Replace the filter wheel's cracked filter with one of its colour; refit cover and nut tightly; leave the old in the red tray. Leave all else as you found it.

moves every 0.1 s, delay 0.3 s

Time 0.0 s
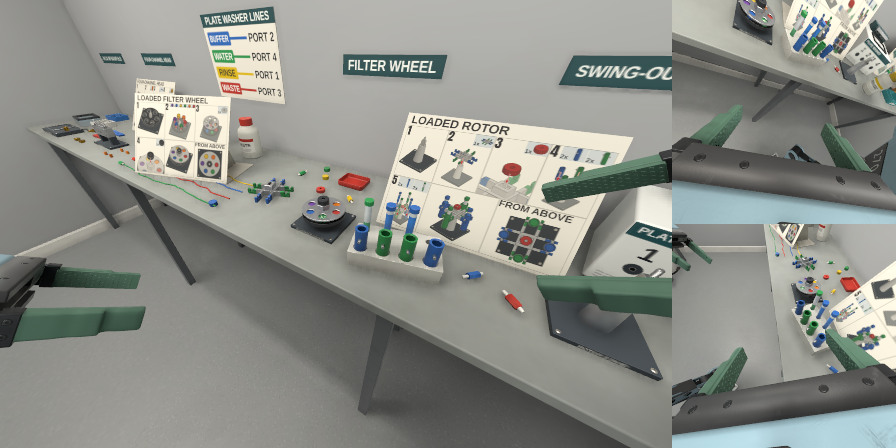C537 R550533292440560553550476583110e644545249 L442558291569560541569465436110e367580230

hold
R500498500 L500498500
R500493500e498498504 L500493500e496488496
R500487499e497493505 L500487500e495479493
R500481499501500500500e497487504 L500481500e495473492
R500477499e497483505 L500477499501500500500e496470494
R500472500e494482510 L500472499e495467497
R500476500e495483507 L500475500e497471498
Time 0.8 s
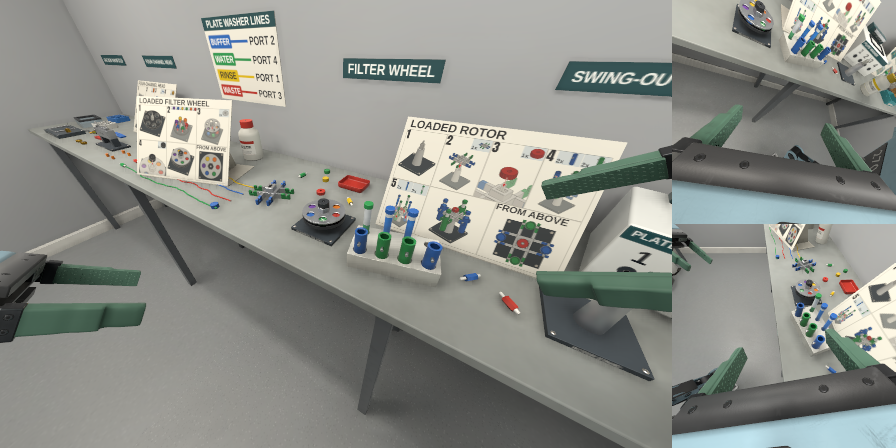C537 R550532293440559553550475583110e643549252 L442557293569560541569465436110e365578230

R500477500e497482503 L500477500e499474497
R500478499e499480499 L500478500e499474496
R500479499501500500500e499480497 L500479499e499475495
R500479499e499480497 L500479499e500476495
R500478499e499479496 L500478500501500500500e500475495
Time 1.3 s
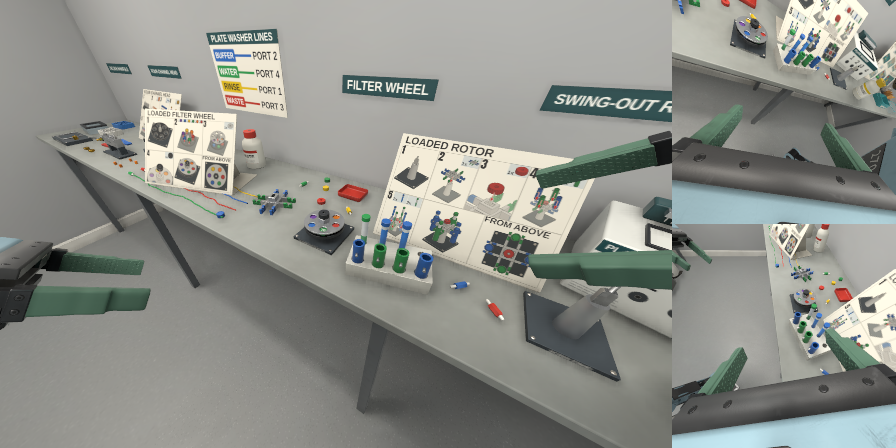C537 R550531296440559553550475583110e641549258 L442555296569559542569466436110e363573231

R500477500e499478496 L500477500e500475496
R500480500e499480495 L500479500e501477495
R500478499e499479494 L500478500e501475494
R500477499501500500500e499478492 L501478499e501474493
R500477499e499478492 L501478499500500500500e502473493
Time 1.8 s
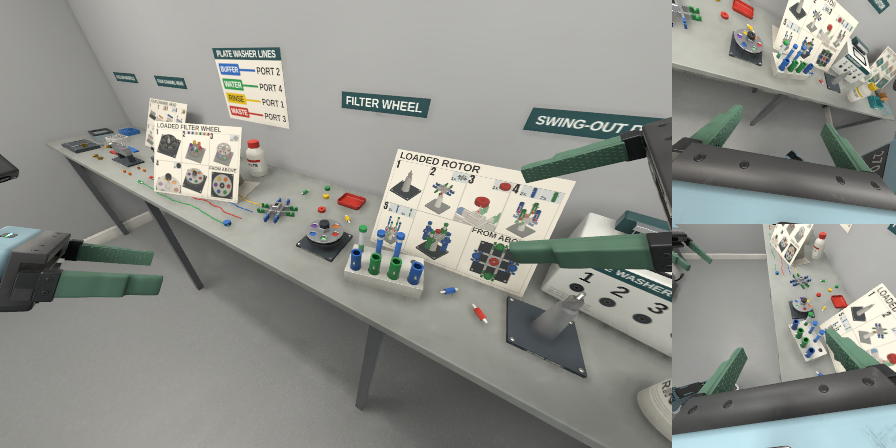C537 R549533303440559554550475583110e640553263 L442557303569559542569466436110e363575236

R500480500e499479491 L500479500e502475493
R500482501e498481491 L499481501e503477493
R500486502499500500500e498483490 L500485501499500500500e504479492
R500490502498500500500e498486488 L500490501e504481491
R500498503e498494493 L500498502498500500500e503489494
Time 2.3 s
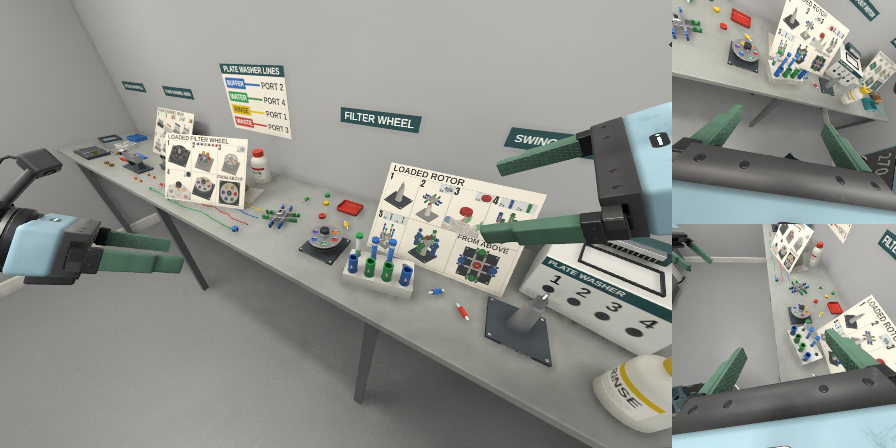C537 R548535313440558554549474583110e638554269 L441560313569559542569466436110e364574243

R500503503498500500500 L500504502e501496498
hold
hold
hold
hold
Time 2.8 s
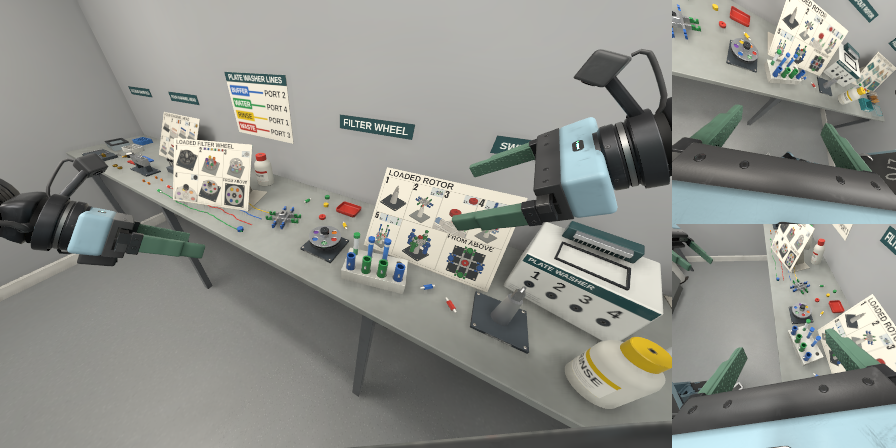C537 R548540322440560552549477584110e637557274 L440565322569560541569464437110e364575248

hold
B501502498
B503505495
R499499500 B504508492
B505511489
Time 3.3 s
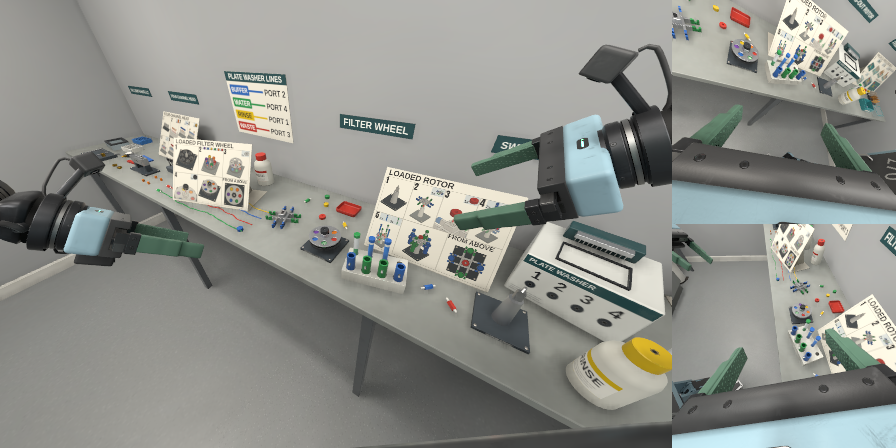C537 R548539322440560552549477584110e636557274 L440564322569560541569465436110e364575248

B506514486
B508517484
B510519482
B511521479
B512523476
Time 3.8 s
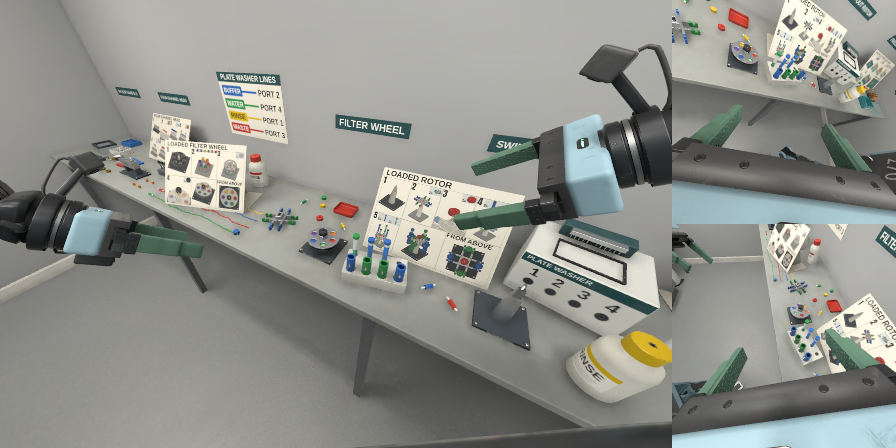C537 R548539322439560552549477584110e636557274 L440564322569560541569465436110e364575248

B513526474
B514528472
B515530470
B516532469
B517533467
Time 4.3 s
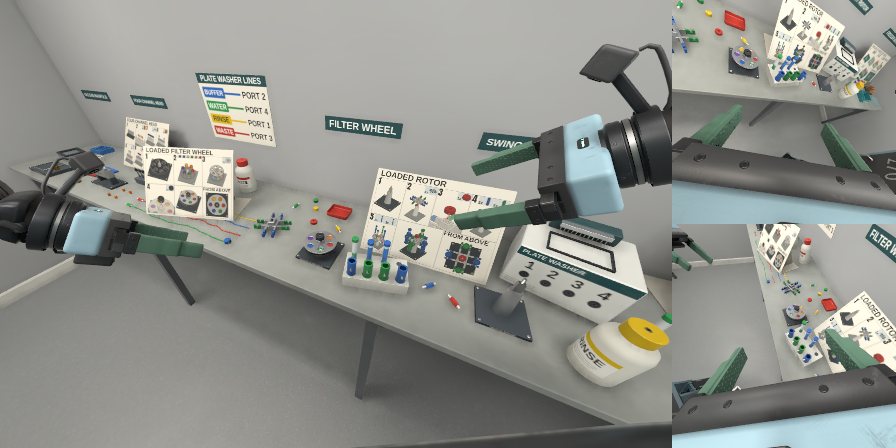C537 R548539322439560552549477584110e636557274 L440564321569560541569465436110e364575248

B517534465
B518536464
B519537463
B520538462
B520539461
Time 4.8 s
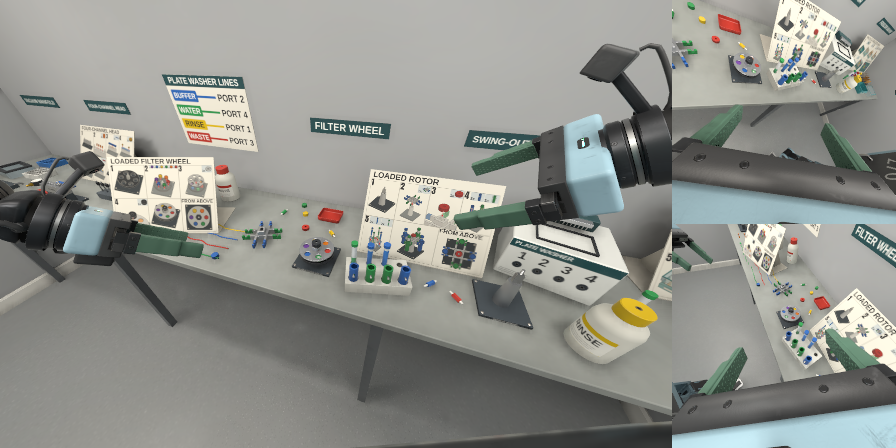C537 R548539322439560552549477584110e638557275 L440564321569560541569465436110e366575245

B520539461
B521539460
B521540460
B520540460
B520539461
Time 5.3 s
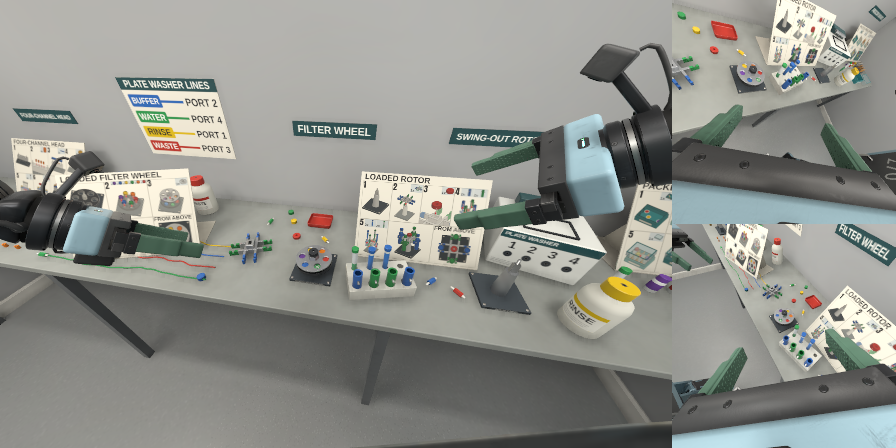C537 R548539322440560552549476584110e637557274 L440564322569560541569465436110e364575248

B520539461
B520538462
B519537462
B519536463
B518535465
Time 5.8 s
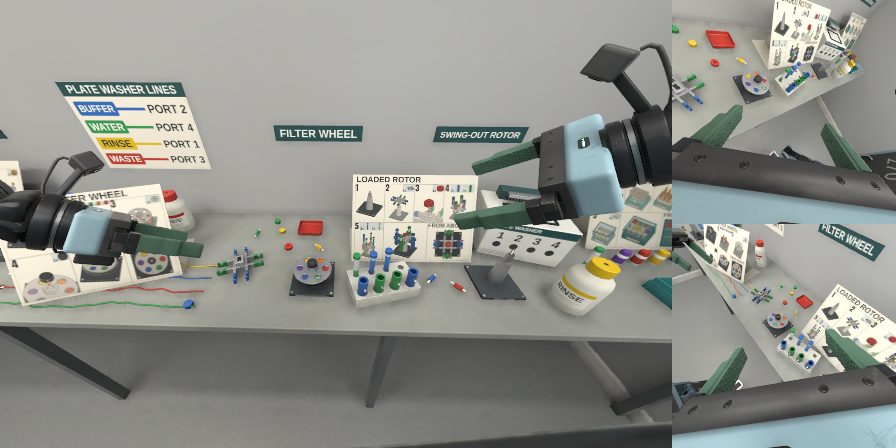C537 R548539322440560552549477584110e637557274 L440564321569560541569465436110e364575248

B517534467
B516532468
B515531469
B514528472
B513526474
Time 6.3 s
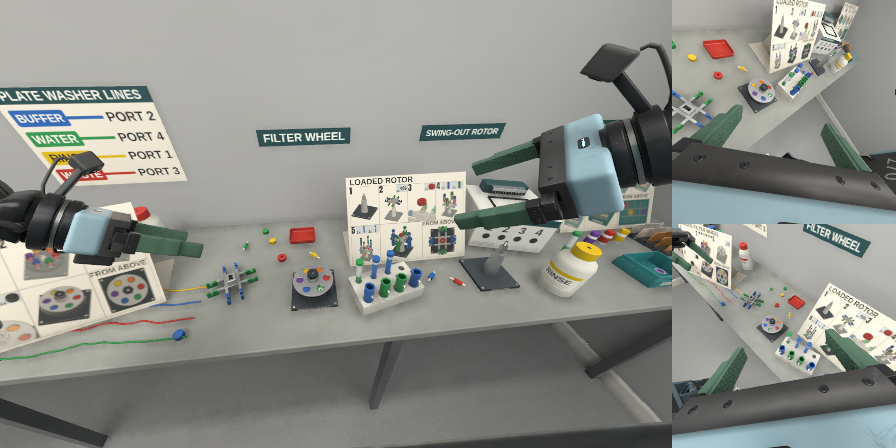C537 R548539322440560552549477584110e637557274 L440564321569560541569465436110e364575248

B512524476
B511522478
B510520481
B508517483
B507514486
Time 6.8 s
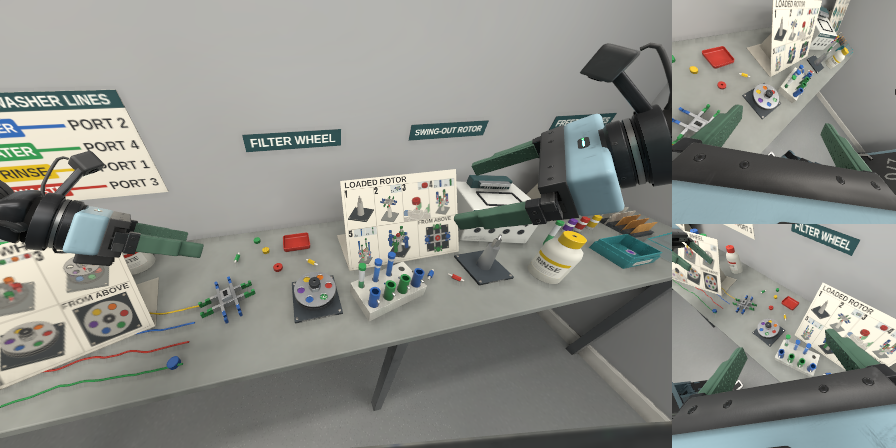C537 R548539322440560552549477584110e637557274 L440564321569560541569465436110e364575248

B506511489
B504508492
B503506494
hold
hold
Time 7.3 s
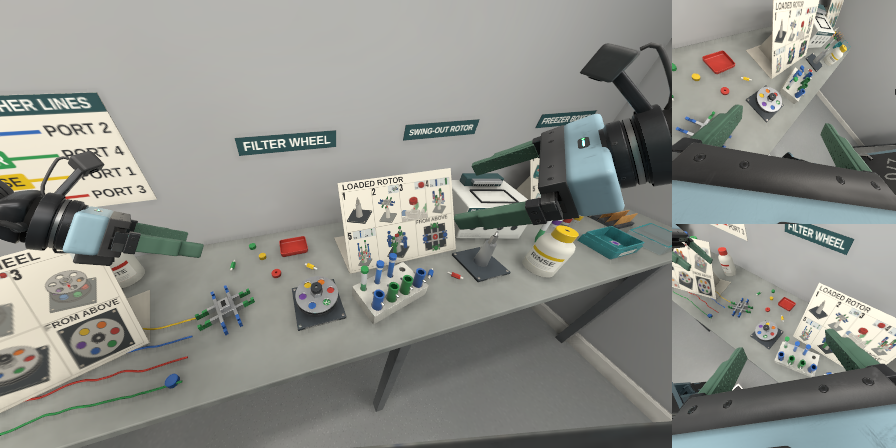C537 R548539322440560552549477584110e637557274 L440564321569560541569465436110e364575248

hold
hold
hold
hold
R499510507499501500460 L510509506502503503460
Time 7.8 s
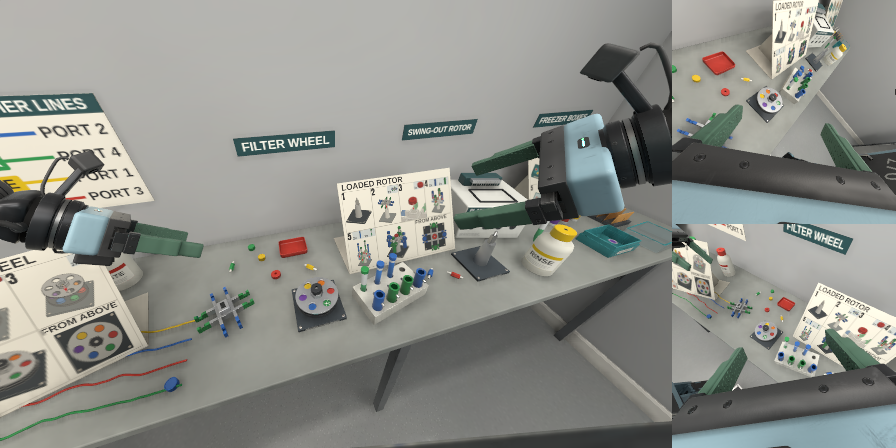C537 R548539322440560552549477584110e636557274 L440564321569560541569465436110e364575248

R499521515498502500460 L521518511505507508460
R499531523495504501460 L527524515511514516460
R499537527493506502460 L527525515516522523460
R498541528491508503470 L526526514517528527467
R498541529491509503500 L525525513516530527500
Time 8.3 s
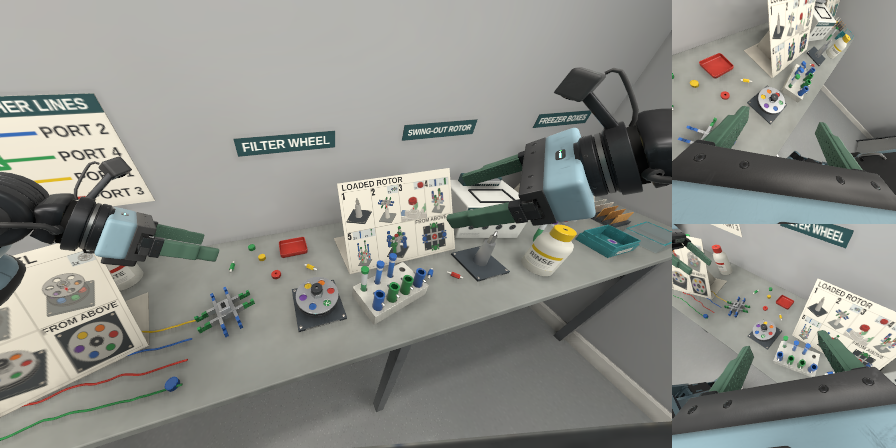C537 R547547327441562552552480583076e636560274 L448570325565565539565479427079e369578256

R498541529491509502500 L524524513515531526500
R498541529492509502500 L524524513514533525500
R498539527493508501500 L523523512512535524500
R498536525495506501500 L523523512510536523500
R498528520 L523523512508537522500
